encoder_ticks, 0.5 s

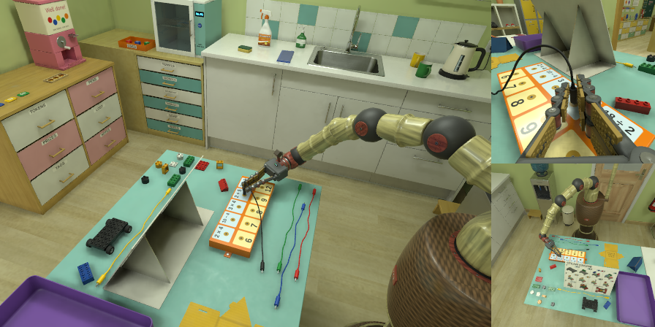R joints 36 77 21 44 81 84 38, 763 -198 74, 53 83 -18, 84 -54 0, 12. Torso joints 258. Base. Camera 486 689 887, 25 -76 -60, -93 -36 6
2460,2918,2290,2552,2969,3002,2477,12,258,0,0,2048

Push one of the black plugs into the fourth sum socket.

2459,2943,2282,2535,2968,3002,2480,0,258,0,0,2048
